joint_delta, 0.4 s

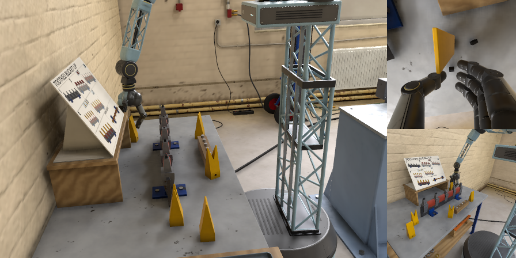R joints 22 80 18 87 -55 22 44, 712 -87 59, 0 0 -100, 99 -17 0, 22, tips 0 -24 176, 30 21 178, 0 22 178, -30 21 178. Torso joints 829. Camera 425 1503 660, -1 -93 -37, -100 2 -4

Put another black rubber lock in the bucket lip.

R501532503471483502458499t500499500i500499500m500500500r500500500
